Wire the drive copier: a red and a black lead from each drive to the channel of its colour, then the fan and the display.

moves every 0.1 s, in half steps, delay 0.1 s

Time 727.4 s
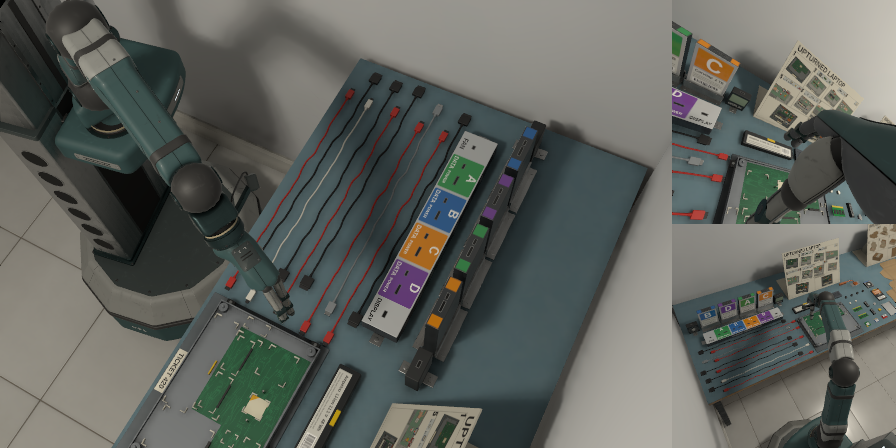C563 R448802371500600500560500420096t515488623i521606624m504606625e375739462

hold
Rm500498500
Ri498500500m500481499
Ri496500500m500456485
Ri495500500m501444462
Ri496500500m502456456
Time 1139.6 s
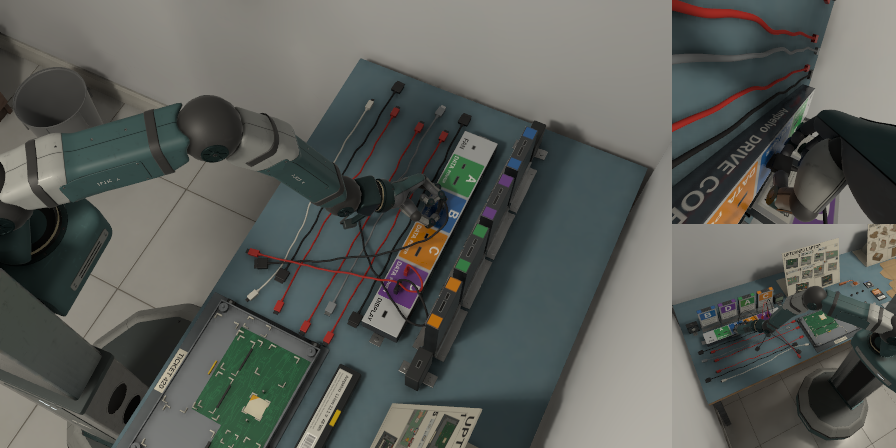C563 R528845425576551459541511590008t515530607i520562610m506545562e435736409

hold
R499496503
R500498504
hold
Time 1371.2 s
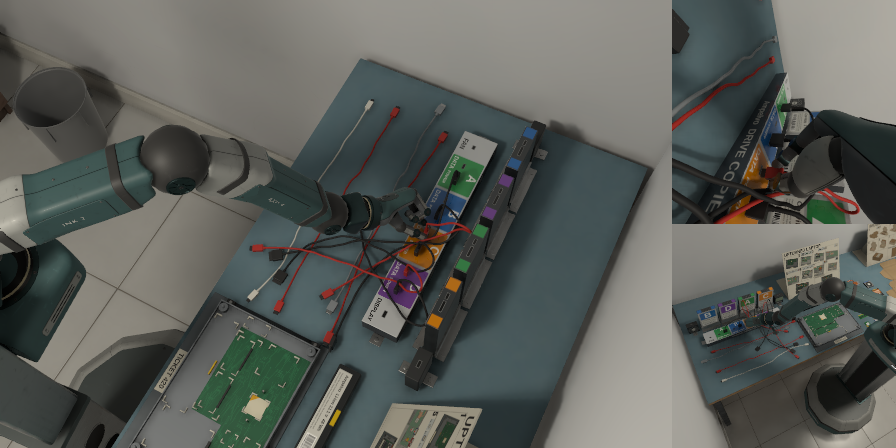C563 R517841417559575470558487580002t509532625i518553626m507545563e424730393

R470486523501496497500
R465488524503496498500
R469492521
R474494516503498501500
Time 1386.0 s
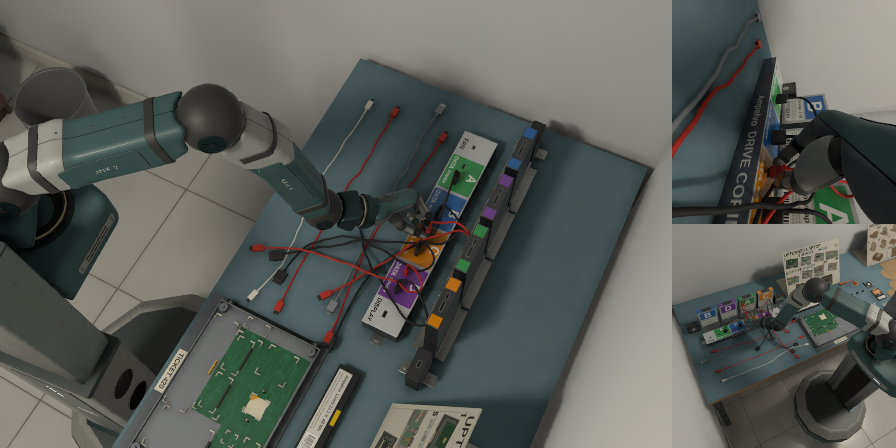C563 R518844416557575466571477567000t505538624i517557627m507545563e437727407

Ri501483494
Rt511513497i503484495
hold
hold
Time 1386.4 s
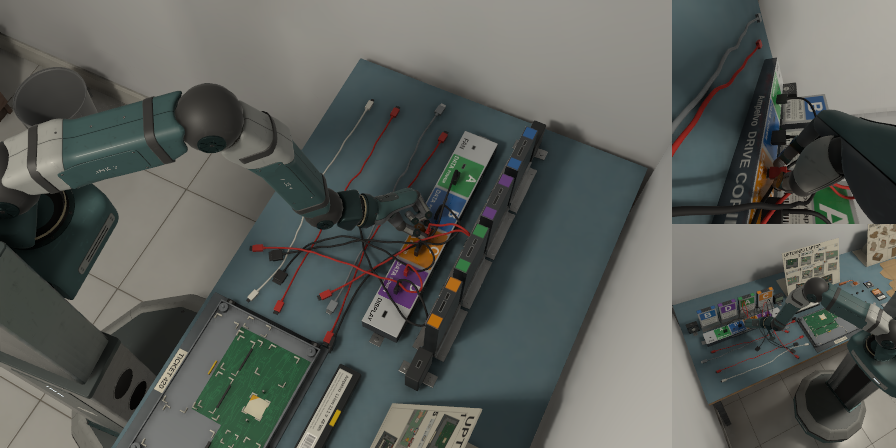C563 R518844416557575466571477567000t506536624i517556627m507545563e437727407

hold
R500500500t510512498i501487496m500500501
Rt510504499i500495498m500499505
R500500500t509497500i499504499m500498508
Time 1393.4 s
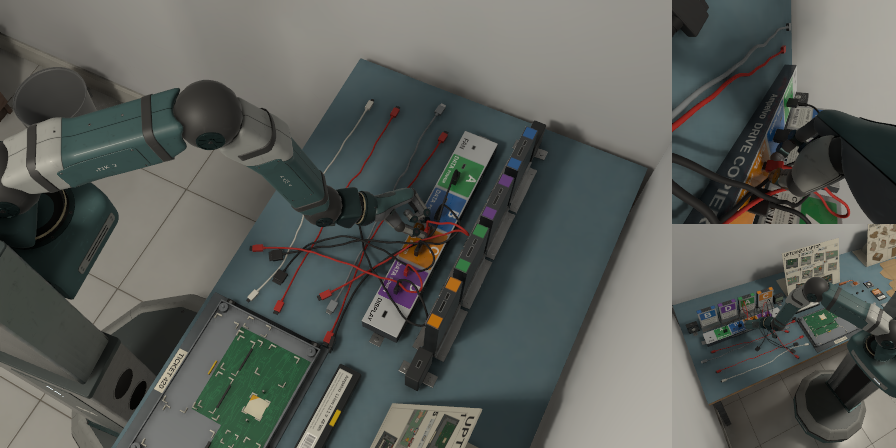C563 R518843415562566457561494579000t513539624i523560627m506545562e436725408

R498508497482490509500
R498508497484490508500
R498508497484490508500
R498508497484490508500
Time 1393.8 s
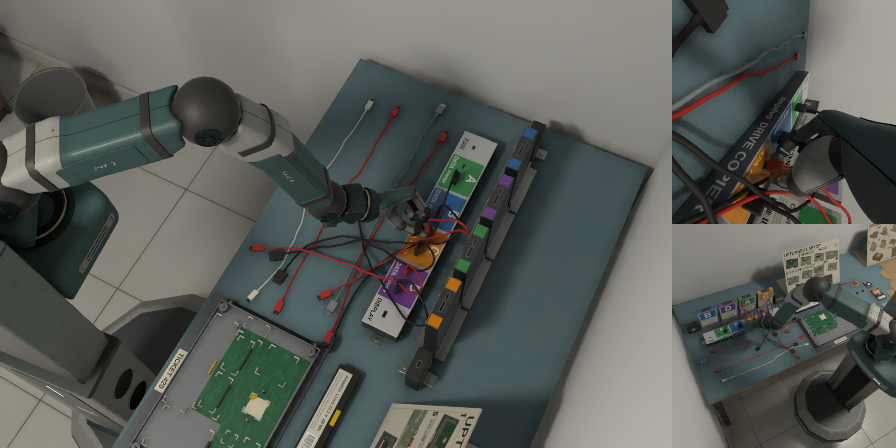C563 R518843416562564454555507583000t513539624i523560627m506545562e436724409

R497508495490494506500
hold
hold
R497506495504504500500
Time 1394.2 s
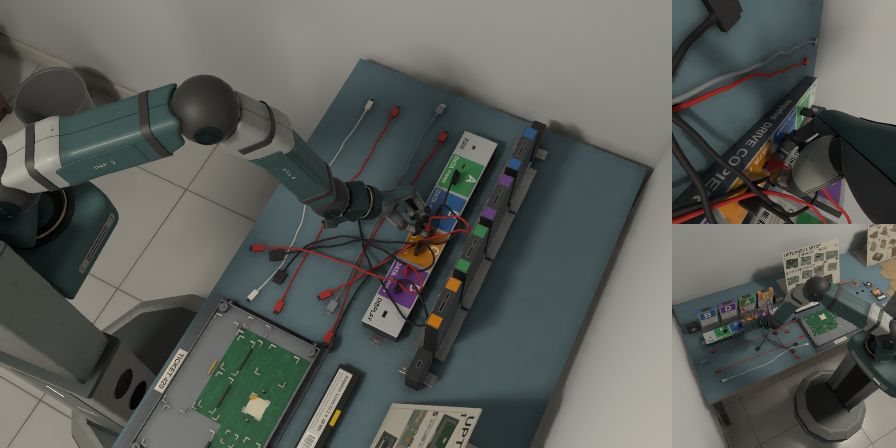C563 R519843416562563453552512585000t513539624i523561627m506545562e436724409

R497504495510508496500
R496504493512508493500
R496506493514510492500
R496506493515510491500
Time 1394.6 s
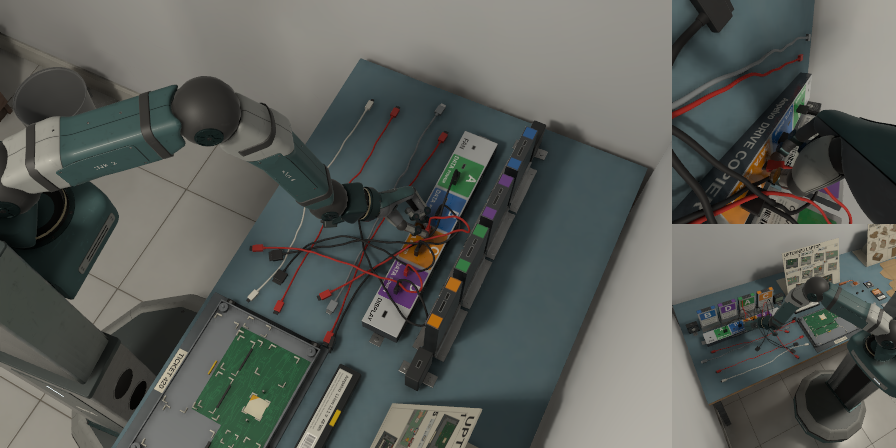C563 R518843416563563455556503583000t513540623i523561627m506545562e436725408

R495504491515510491500
R495504491514508492500
R493506493514508492500
R493506493511506491500
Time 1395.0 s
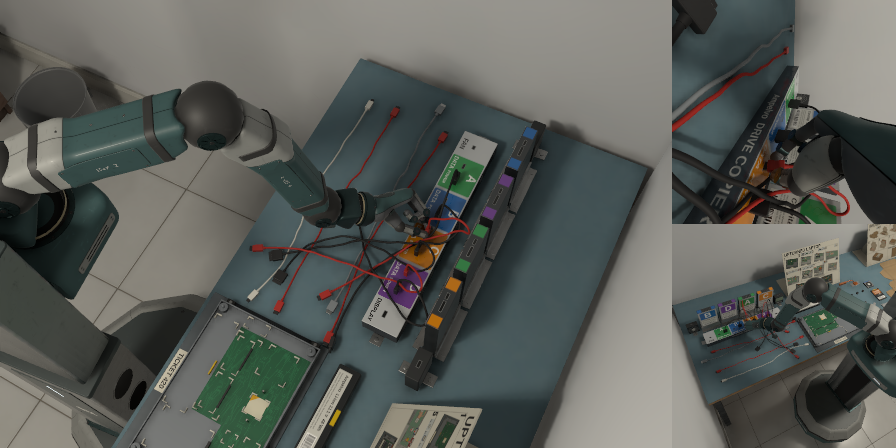C563 R518843415565564458561490579000t512541623i524561627m506545562e437728408

R495506491509506492500
R496506493
hold
hold
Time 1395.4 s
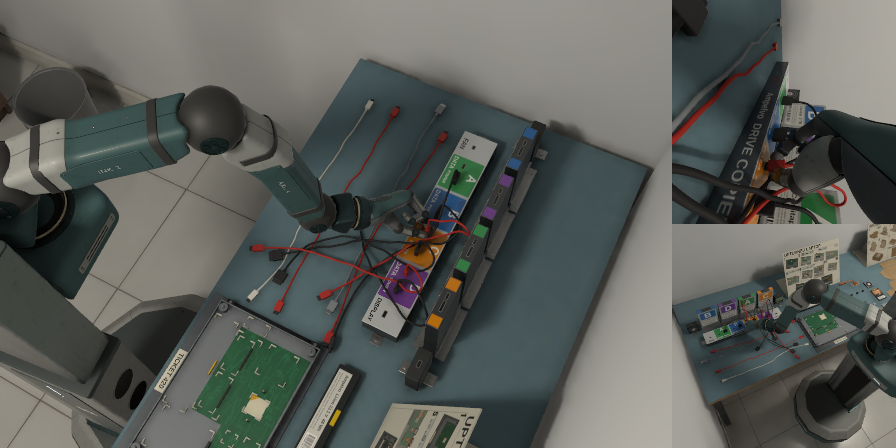C563 R518843415567563460563482576000t511541623i524561627m506545562e437729408

hold
Rt505511496i495479492
R498506497t505509497i495482493
R501504497t505508498i496483494
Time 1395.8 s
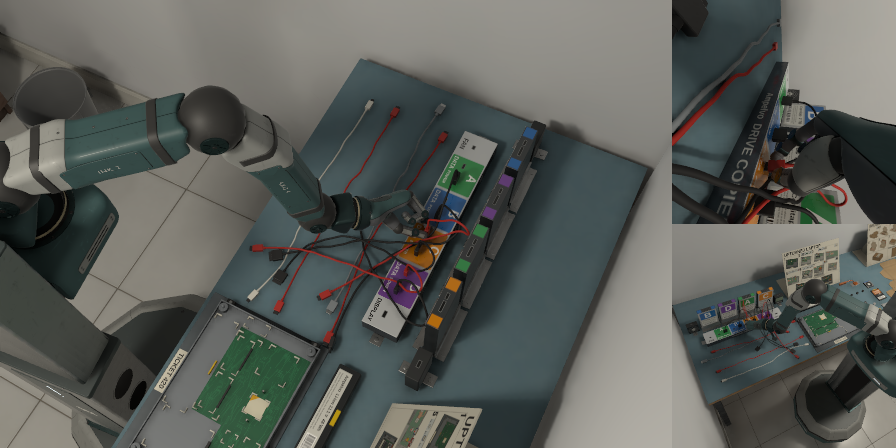C563 R518844415566563460563482576000t510540623i519561627m506545562e437729408

R503504501500500500500t506509498
R503504501t506509498i501485495
R503504501t506509498
hold
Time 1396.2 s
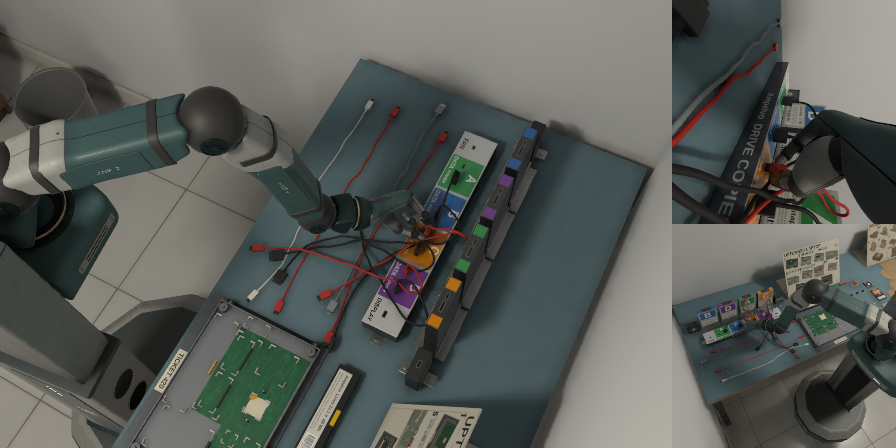C563 R518844415567563460563482576001t510537624i516560626m506545562e437730408

Ri502487496
Rt506510497
hold
Rt505509497
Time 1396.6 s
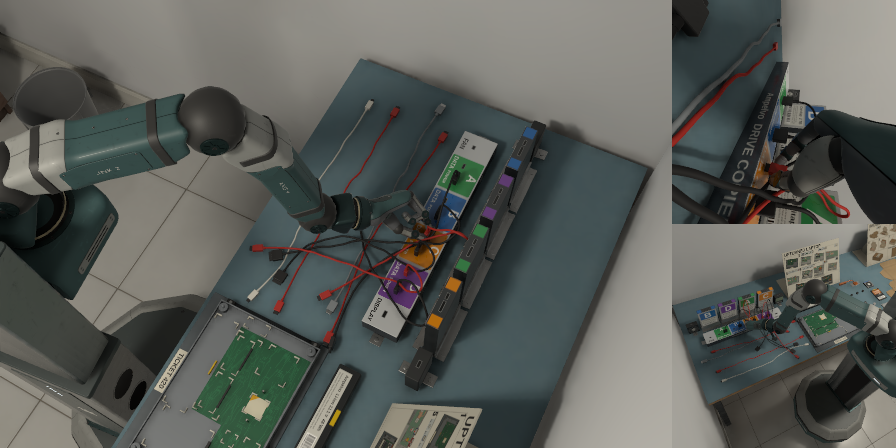C563 R518844415567563460562482576001t510536624i516560626m506545562e437730408

hold
hold
hold
R500502500t505511497i502486496
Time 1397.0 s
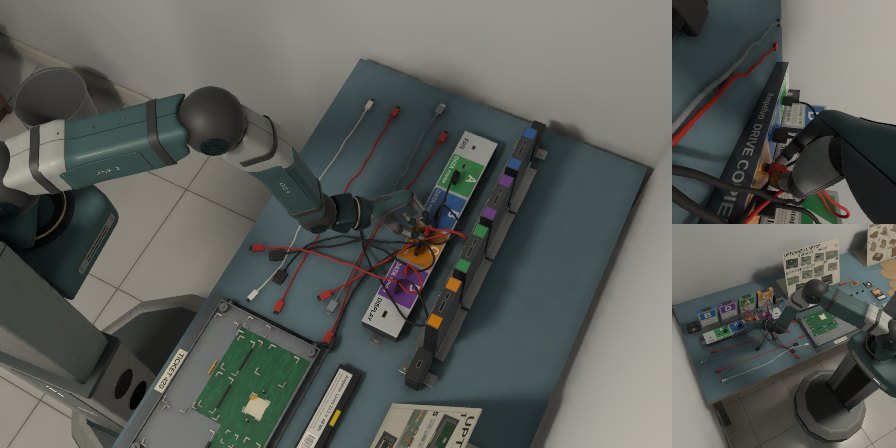C563 R518844415567563460562482576001t511536624i516559626m506545562e437730408

R500500500498498497500t505512497
R498498501497498495500
R498498501497498495500t505512497i502486495
R500498500496498493500
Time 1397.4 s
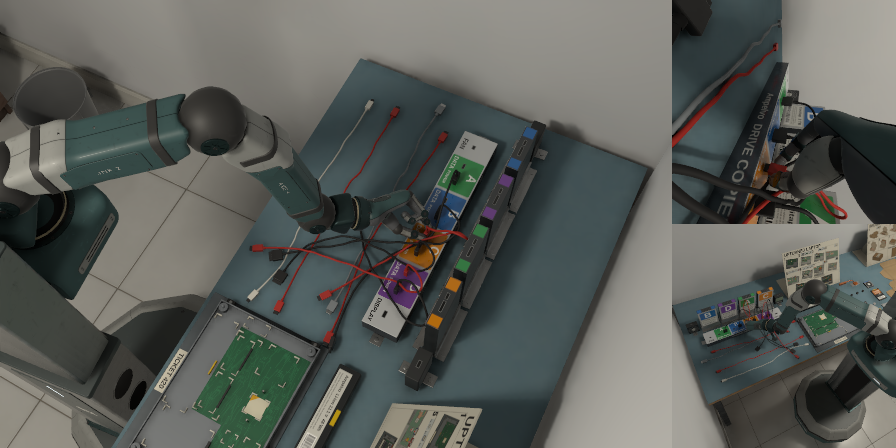C563 R518843415568561460561481577001t511536624i516559626m506545562e437730408

R500498500496498493500
hold
R501500502
hold
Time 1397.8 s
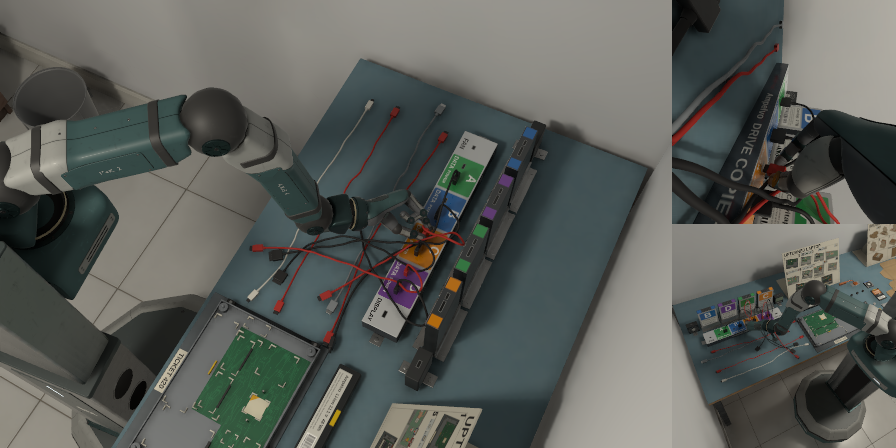C563 R518843415571558460560481578002t512535625i516558626m506545562e438731408

hold
hold
hold
hold
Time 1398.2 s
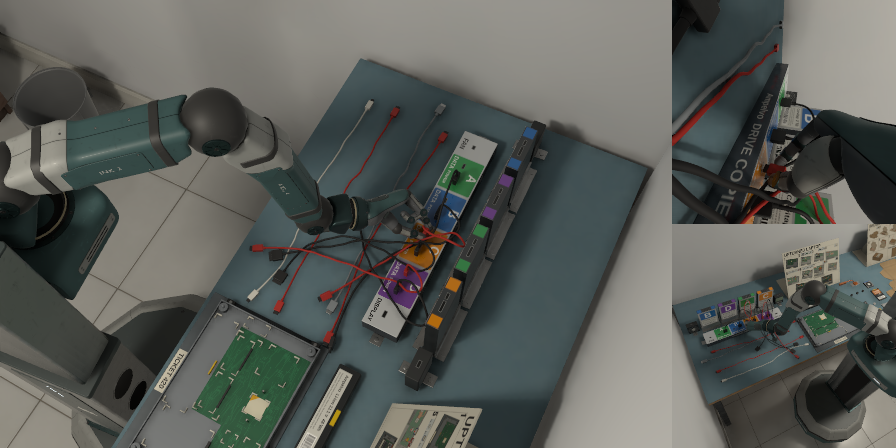C563 R518843416571558460560481578002t512535625i516558626m506545562e438731408

hold
hold
hold
hold
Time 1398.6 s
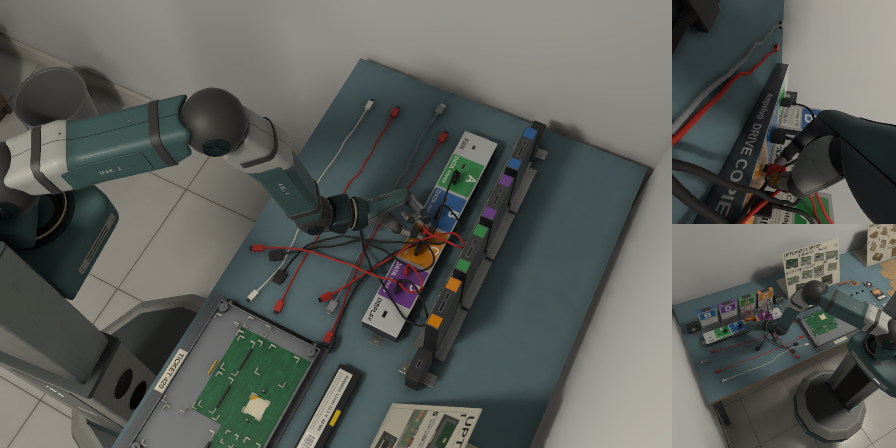C563 R518843416571558460560481578002t512535625i516558626m506545562e438731408

hold
hold
hold
hold
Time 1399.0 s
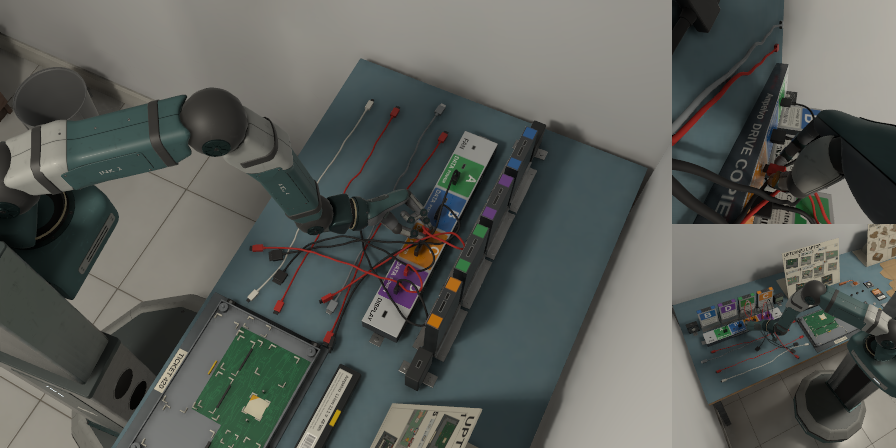C563 R518843416571558460560481578002t512535625i516558626m506545562e438731408

hold
R486490511501498509500
R475482525502496518500
R474480546502494522500
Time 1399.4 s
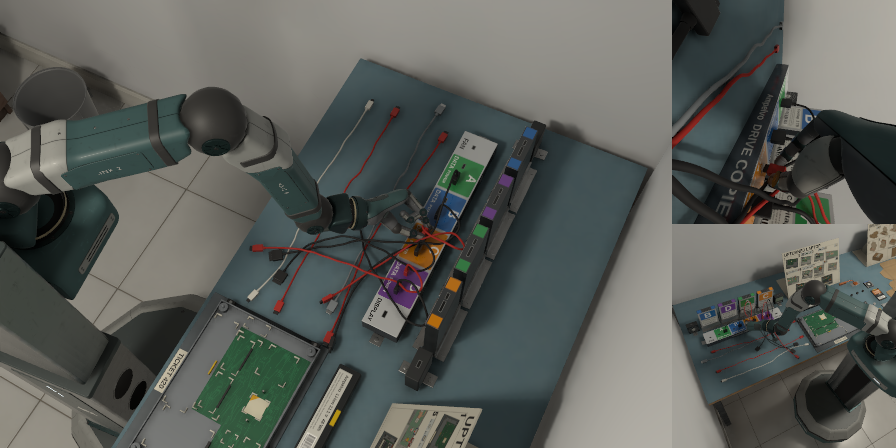C563 R516842417569561460560483578002t512535625i516558626m506545562e436726409

R484484566504492521500
R506490583503490517500
R524496593502488511500
R527498587501488506500
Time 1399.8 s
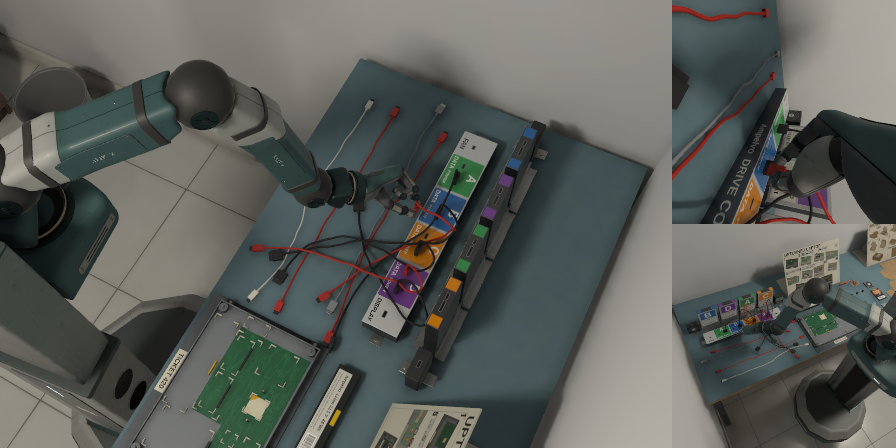C563 R515839432562570466557490582002t512535625i516558626m506545562e434722417

R521498574502490503500
R514496557501492502500
R508498544501494502500
R504498526
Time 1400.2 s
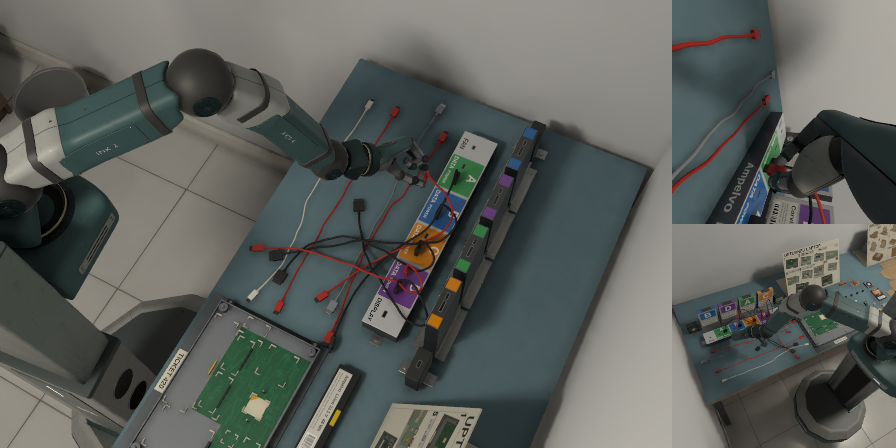C563 R519839446562572470551491585002t512535625i516558626m506545562e433724422

hold
hold
hold
hold
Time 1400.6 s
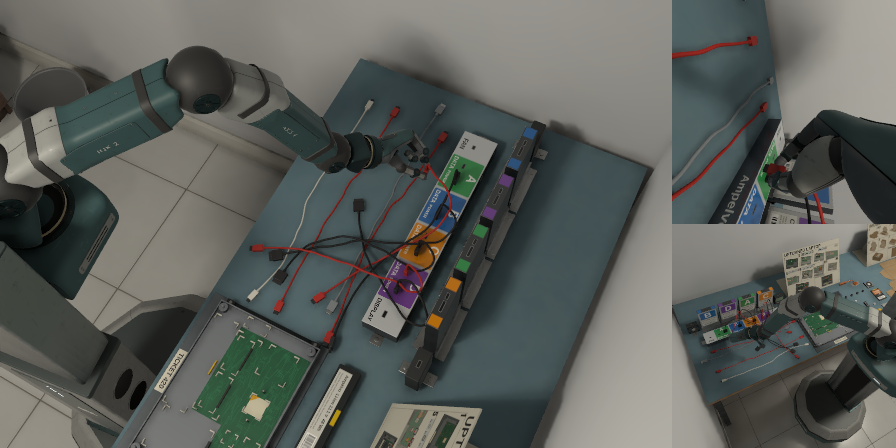C563 R519839448562573471551491586002t512535625i516558626m506545562e433724422

B499500500
B491500500
B476500500
B460500500
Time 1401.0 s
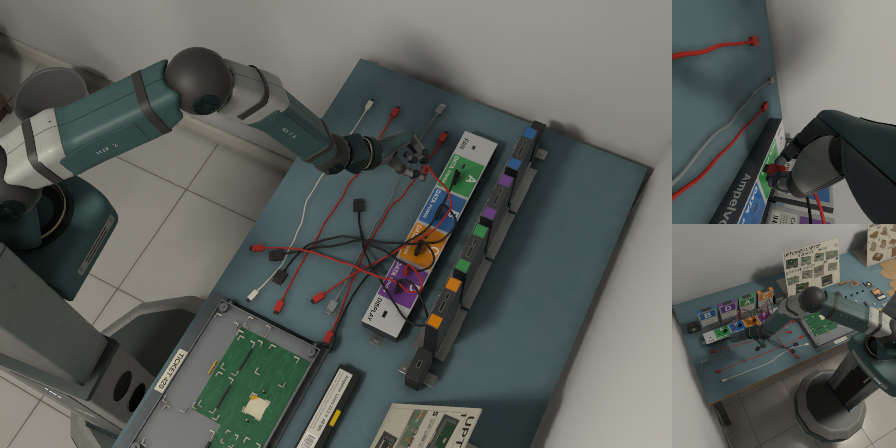C563 R518840445562572471551491586002t512535625i516558626m506545562e431724419

B451500501
B449500501
B455500501
B468500500
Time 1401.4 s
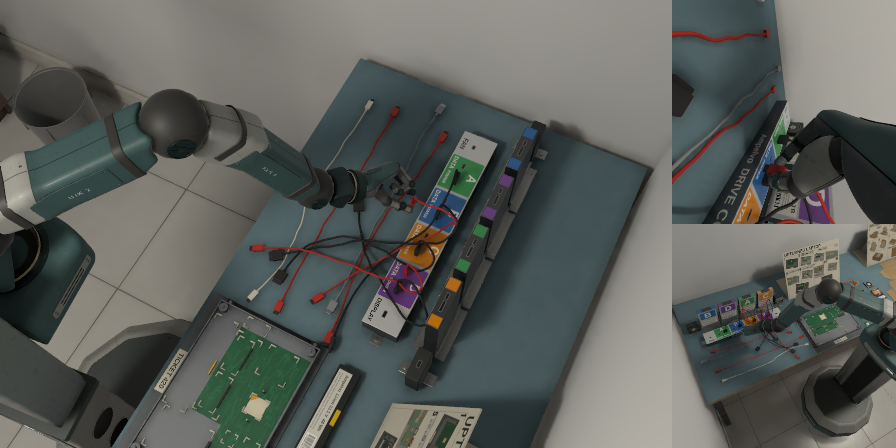C563 R510839425563572471551490586002t512535625i516558626m506545562e423724400

B484500500
hold
hold
hold
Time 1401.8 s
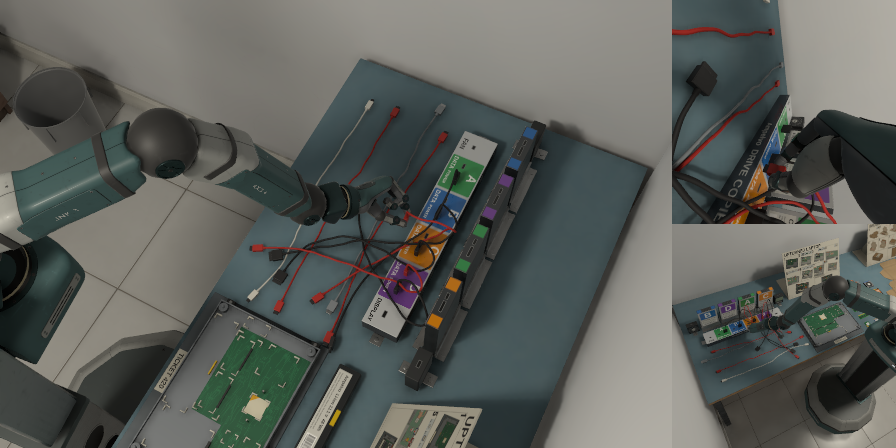C563 R508839422563572471550491586002t512535625i516558626m506545562e422724396

hold
hold
hold
R524506485502506499500
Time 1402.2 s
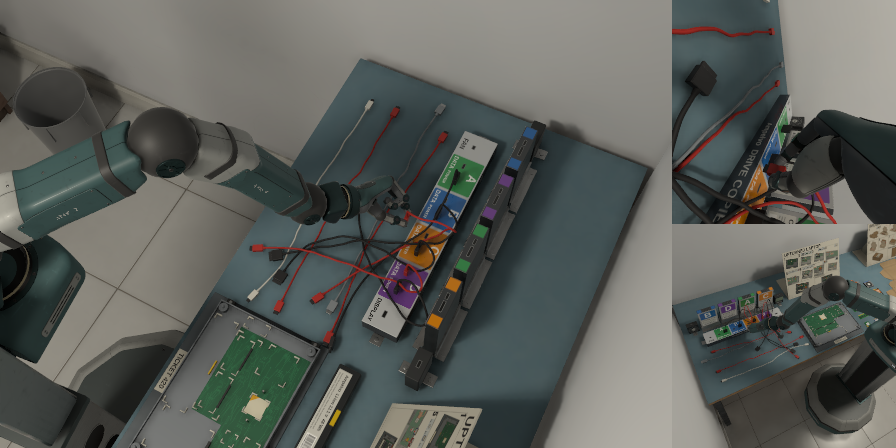C563 R508839422563572471551491586002t512535625i516558626m506545562e422724396

R548512471506510499500
R550516470504510500500
R535514476502506499500
R516508488
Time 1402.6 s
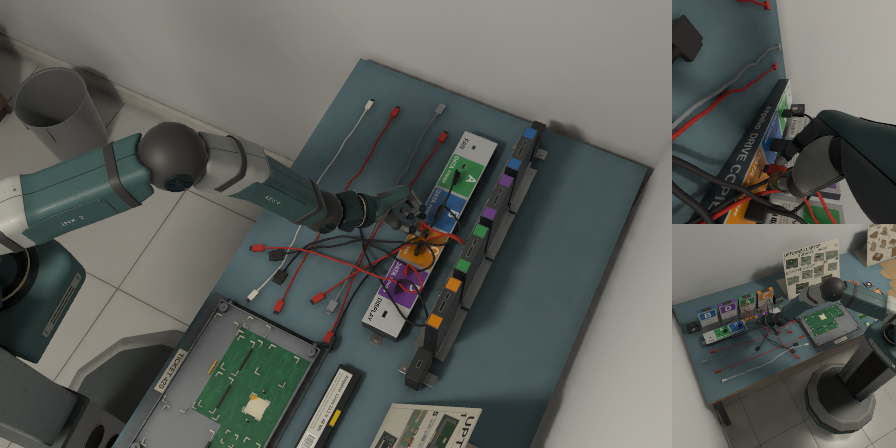C563 R517842416561573469556488582002t512535625i516558626m506545562e424731393

R506502494
hold
hold
hold
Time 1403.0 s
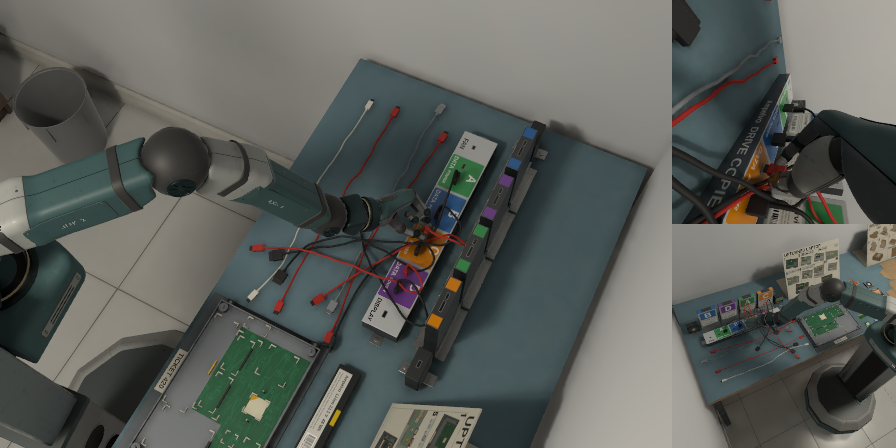C563 R518842416561573469556488582002t512535625i516558626m506545562e424732392

hold
hold
hold
hold
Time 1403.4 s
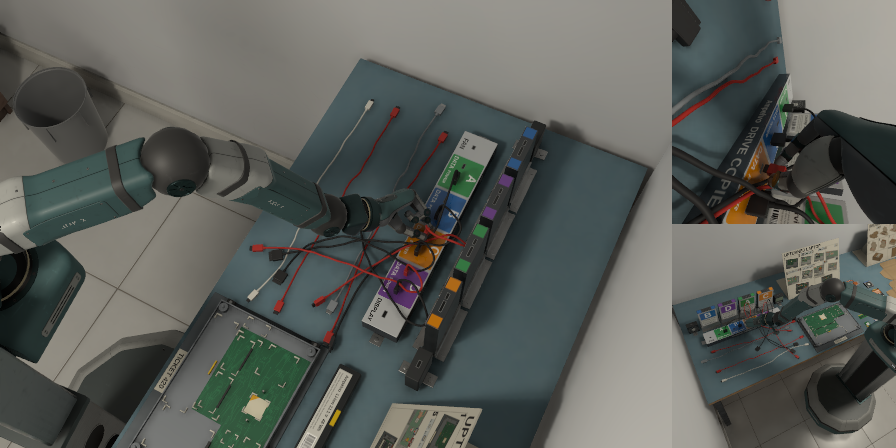C563 R518842416561573469556488582002t512535625i516558626m506545562e424732392

hold
R500502500502502499500
R498502501503502498500
R497504499503502498500
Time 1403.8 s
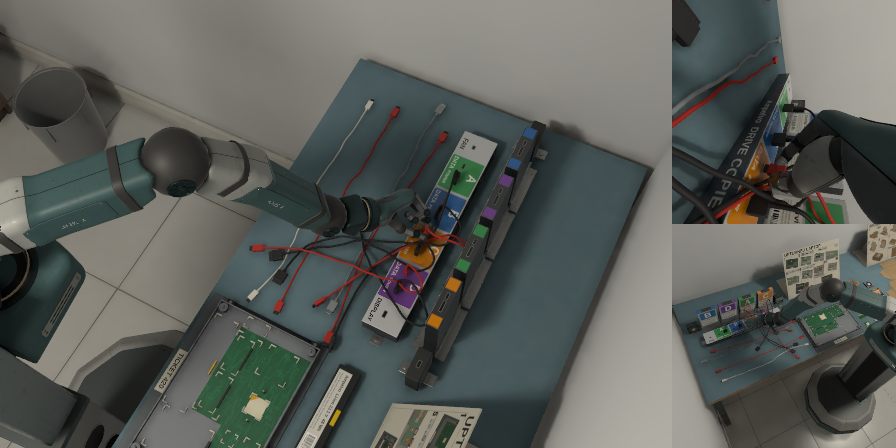C563 R518842416562573470556486582002t512535625i516558626m506545562e425732392

R497504499503502498500
R499504498
hold
R500504500
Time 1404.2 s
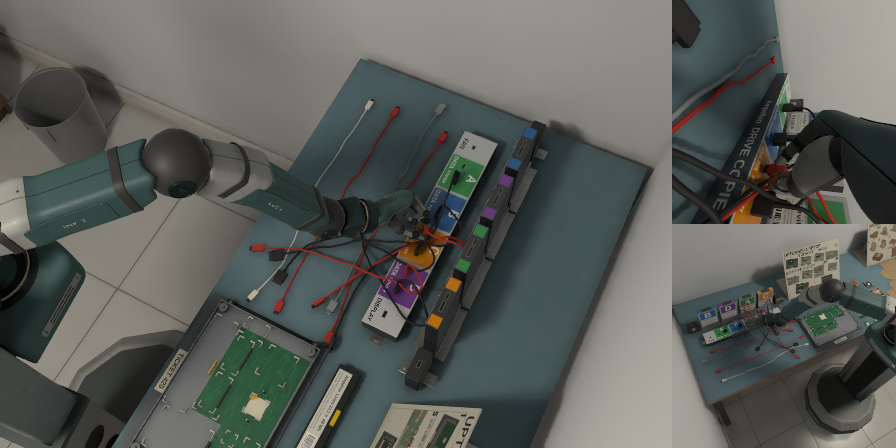C563 R518843415562573470557485581002t512535625i516558626m506545562e425733392

hold
hold
hold
R500500500501502502500
R500498500
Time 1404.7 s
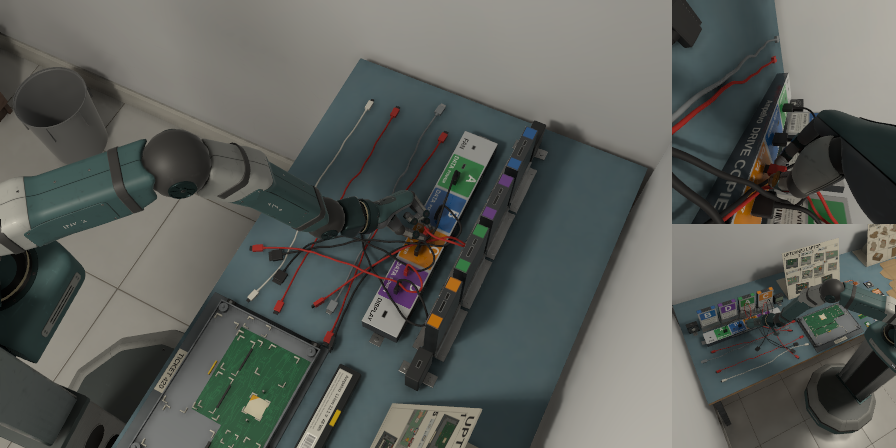C563 R518843416562573470557485581002t512535625i516558626m506545562e425733392

R500496500501500502500
R500496500499500503500
hold
R500498500501502502500
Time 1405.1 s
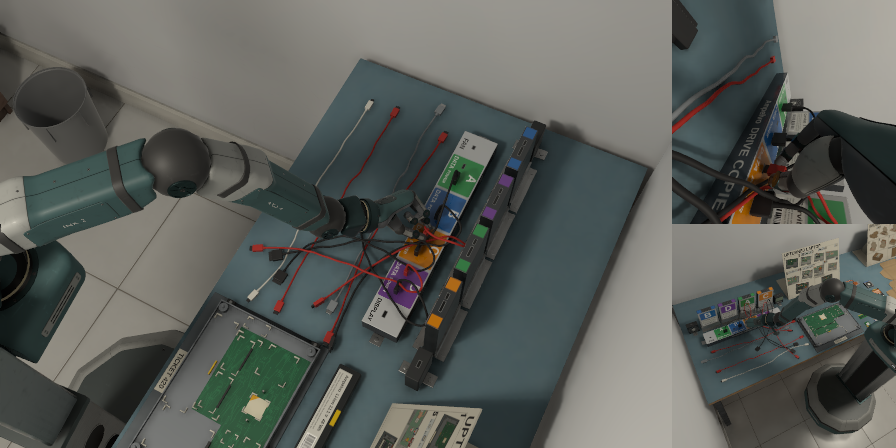C563 R518843415561574470558485580002t512535625i516558626m506545562e425732392

R500500500501502502500
R499502498
R499504498
R498504501500500500500
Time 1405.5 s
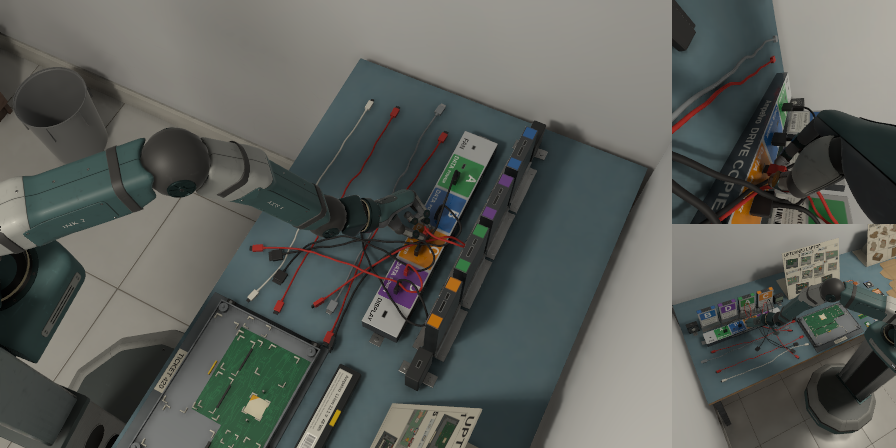C563 R518843415560574470558485580002t512535625i516558626m506545562e425732392

R498504501
R500504500
hold
hold
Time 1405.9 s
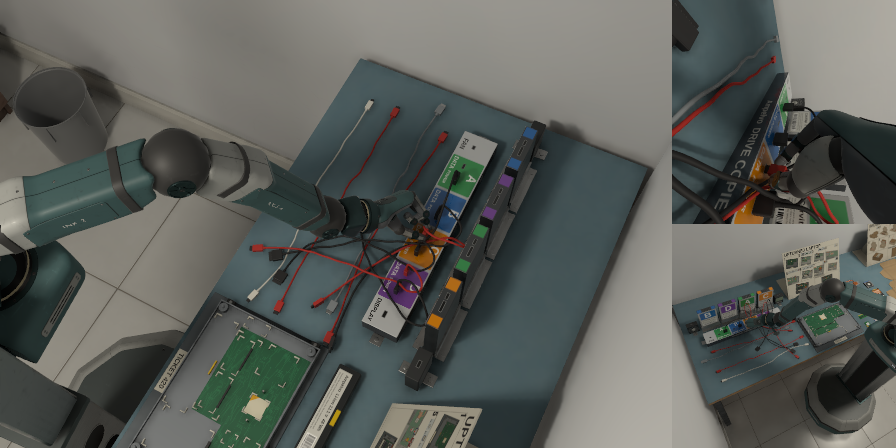C563 R517843415560574470558485580002t511535625i516558626m506545562e425733392

R500500500501500502500
R500498500
R501496502502502503500
R503496501502502503500
